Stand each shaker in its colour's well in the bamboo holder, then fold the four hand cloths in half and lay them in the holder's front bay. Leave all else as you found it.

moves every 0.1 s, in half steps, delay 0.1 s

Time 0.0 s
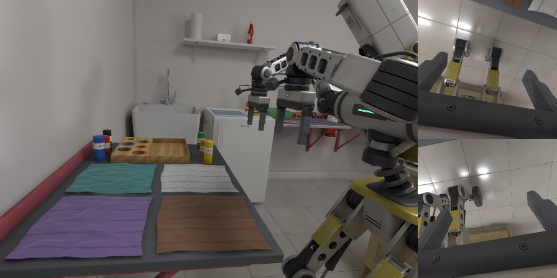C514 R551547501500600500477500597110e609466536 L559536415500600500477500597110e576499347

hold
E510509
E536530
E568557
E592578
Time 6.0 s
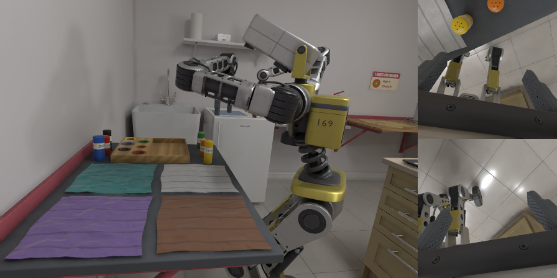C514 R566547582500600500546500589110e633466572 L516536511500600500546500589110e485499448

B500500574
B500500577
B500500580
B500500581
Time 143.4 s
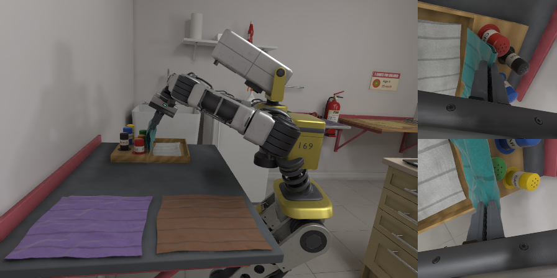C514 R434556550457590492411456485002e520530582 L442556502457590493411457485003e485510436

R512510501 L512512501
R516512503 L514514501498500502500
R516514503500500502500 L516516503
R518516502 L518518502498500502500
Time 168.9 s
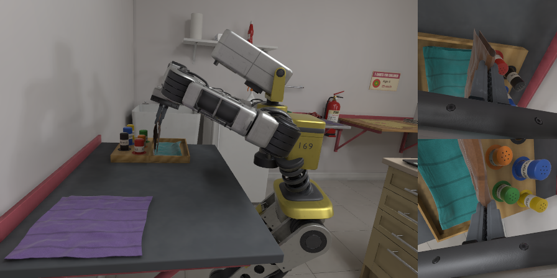C514 R443547537470595486406468484003e515527578 L451548488470595494406469484003e482507421

R482510550501500506500 L482510548501500508500
R485512539501500508500 L485512539501500508500
R488516527499500508500 L488516527499502506500
R492518519499500506500 L492518519499502506500
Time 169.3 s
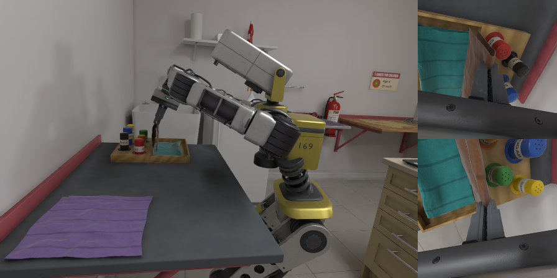C514 R439549548466593486408464484003e518529580 L447550499465593494408464484003e485508433

R493518511500500504500 L493518509501500506500
R496516504500500504500 L496516504501500506500
R498514500 L498512500
R498508500498502502500 L500510500
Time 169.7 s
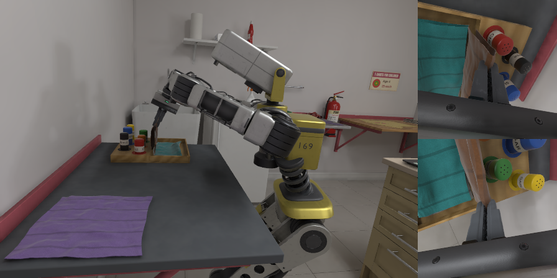C514 R438553550463592485410460484003e520532582 L446553502461592494410460485003e485510436

R500504500
R500502500
hold
hold
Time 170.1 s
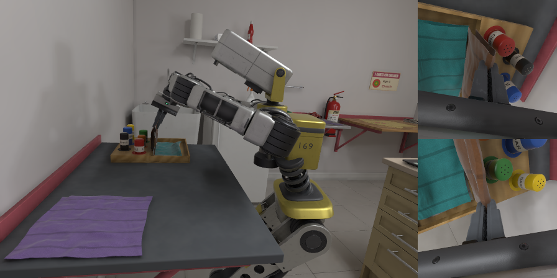C514 R438554550462591485410459485003e521532582 L446555502460592494410460485003e485510436

hold
hold
hold
hold
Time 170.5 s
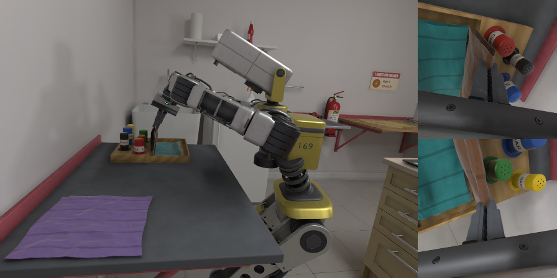C514 R437554550462591485410459485003e521532582 L446554502460592494410460485003e485510436

R502500500 L502502500
R504502500500498502500 L504504500498500502500
R508506501 L508506501498500504500
R512510503500500504500 L512508503
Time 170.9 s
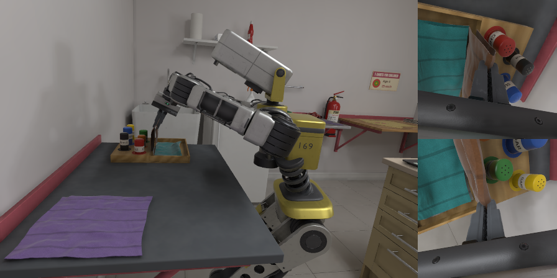C514 R438555550461591484410459485003e522532582 L446555502460591493410459485003e485510435

R516512503 L514512503500500504500
R518514502498500504500 L516516503498500504500
R516516503499500506500 L516516503498500504500
R516516505 L518516502500500504500
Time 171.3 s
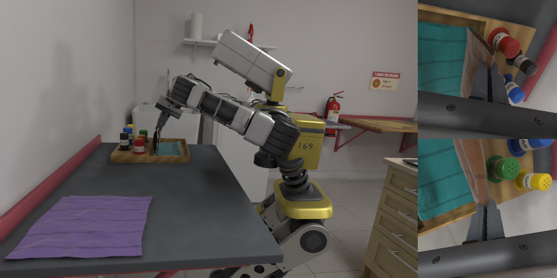C514 R441557551459590484411457485003e526534585 L449557502457590493411456485003e485510435

R518516504498500504500 L518516502500500504500
R518516502498500504500 L518516502498498504500
R520518504498500504500 L520516504498500504500
R520518504500500504500 L520516502498500504500
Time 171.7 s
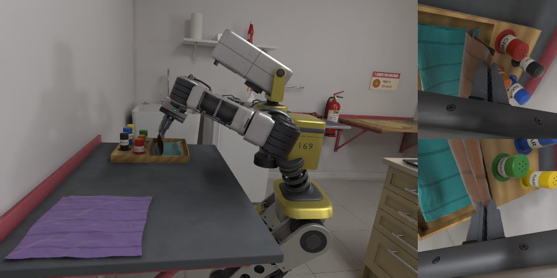C514 R445561552455588483413453485003e534536588 L454561503454588492413453485003e484511436

R520516502500500504500 L520516502498500504500
R520516502498500504500 L520518504498500504500
R520516504498500504500 L520518504501500506500
R520516504500500504500 L520516502
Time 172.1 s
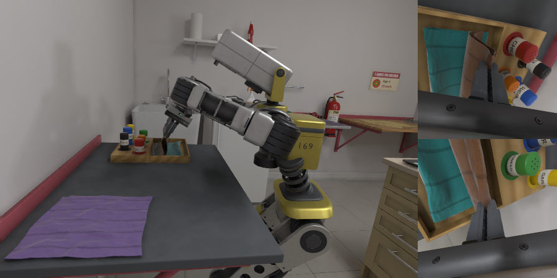C514 R449564552453586483414450486003e539536590 L457564504451587491414450486003e485512437

R520516504501500506500 L520516502498500504500
R520518504 L520516504498500504500
R520516504498500504500 L520516504498500504500
R518516502498500504500 L520516502498500504500
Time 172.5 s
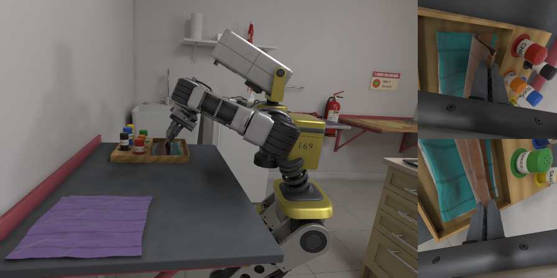C514 R454568553449585483416447486003e548536591 L462568505448585491416447486003e485512439

R518516502498500504500 L520516502498500504500
R518514502498500504500 L518514502500500504500
R520512502498500504500 L518514502500500504500
R518512504500500504500 L518512504498500504500
